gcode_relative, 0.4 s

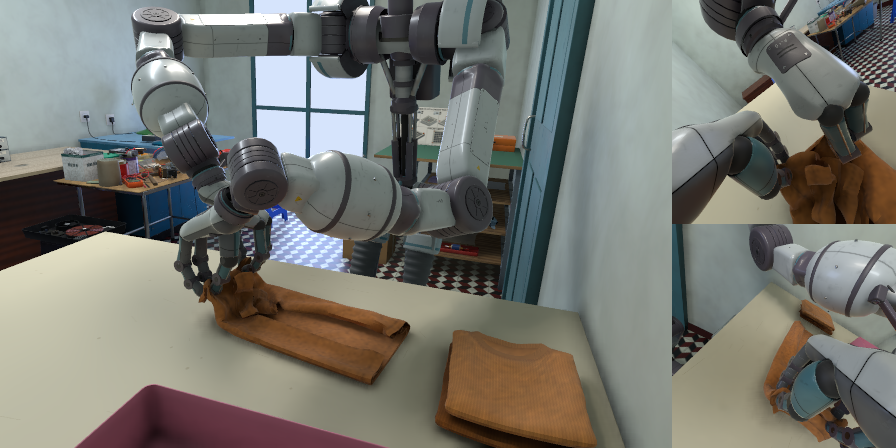R 586 -54 888, 0 -4 -100, -7 100 -4, 0, tips 21 50 152, 29 71 154, 6 69 153. L 698 -38 888, 1 -2 -100, -8 100 -2, 1, tips 23 -50 151, 30 -72 154, 6 -72 153. Base. Camera 1207 520 1245, -82 -49 -31, -52 85 3

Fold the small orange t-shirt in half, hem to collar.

T1 G91 G1 X-1.5 Y24.0 Z23.3 A-1.2 B0.1 C0.0 S0.0
T2 G91 G1 X-1.4 Y23.4 Z24.2 A-1.1 B-0.1 C0.0 S0.0
